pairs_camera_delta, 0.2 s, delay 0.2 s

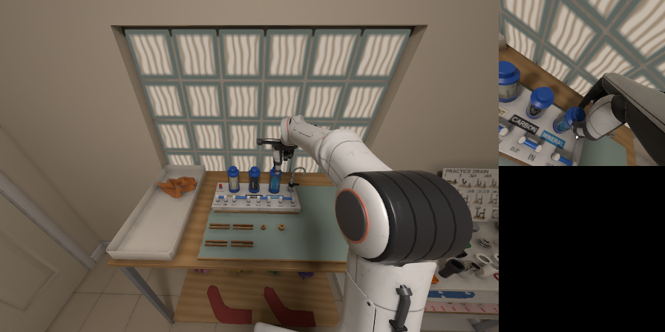R 130 8 843, 0 81 59, 2 -59 81, 20, tips 21 37 177, 22 94 179, 9 63 100, -14 58 89, -30 58 80. Base. Camera 697, 0 -81 -58

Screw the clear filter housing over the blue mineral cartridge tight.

position x=+0 y=+0 z=+0 rotation rx=-0.1 ry=+0.1 rz=+0.0 grip=-7 thumb thumb_x=-23 thumb_y=+7 thumb_z=+0 index index_x=+21 index_y=-7 index_z=+0 middle middle_x=+0 middle_y=+0 middle_z=+0 ring ring_x=+0 ring_y=+0 ring_z=-1 little little_x=+0 little_y=+0 little_z=+0 | base forward=+0 left=+0 turn_left=+0.0
